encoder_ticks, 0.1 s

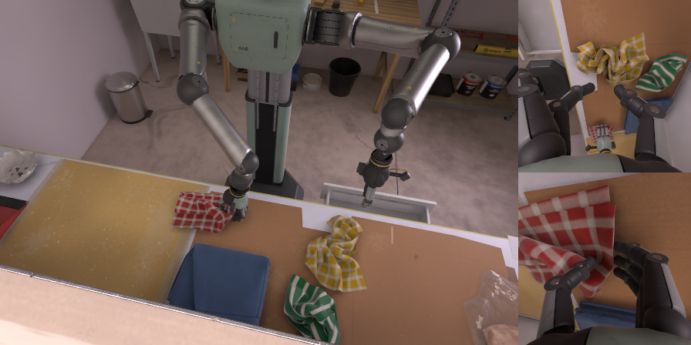R joints 81 -10 -126 56 -67 5 70, 551 -13 885, 3 -21 -98, 0 98 -21, 26, tips 0 -23 145, 23 21 146, 0 21 147, -23 21 147. L joints 120 67 -127 102 -70 3 -62, 530 442 1111, 17 0 -99, 98 -8 17, 28, tips 0 24 145, 23 -101 130, 0 -22 147, -23 -102 129. Torso joints 894. Base. Camera 1156 227 1979, -59 -13 -79, -22 98 1
2969,1933,614,2682,1287,2102,2848,26,0,-23,145,23,21,146,0,21,147,-23,21,147,3411,2814,598,3208,1252,2088,1343,28,0,24,145,23,-101,130,0,-22,147,-23,-102,129,894,0,0,2048

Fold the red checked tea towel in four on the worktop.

2972,1935,617,2688,1284,2102,2850,26,0,-23,145,23,21,146,0,21,147,-23,21,147,3411,2814,598,3208,1252,2088,1343,28,0,24,145,23,-102,130,0,-23,147,-23,-102,130,894,0,0,2048
